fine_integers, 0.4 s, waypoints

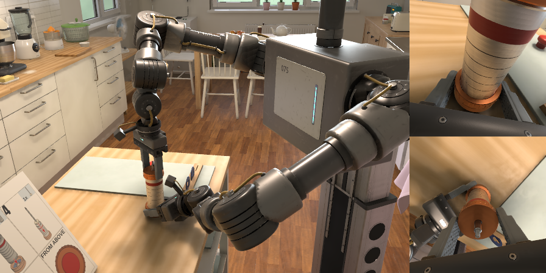R 492 -175 144, 0 0 -100, 29 -96 0, 59. L 490 -175 17, 46 -78 -42, -86 -51 0, 65. Base. Camera 705 816 696, -33 -85 -41, -93 37 -2
49193,-17484,14435,-31062,-4621,-17,5907,48967,-17541,1666,19746,-11343,12603,6522,0,0,0

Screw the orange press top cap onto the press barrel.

49150,-17670,14395,-29788,9973,2,5424,48985,-17546,1694,19747,-11318,12616,5528,1,0,0
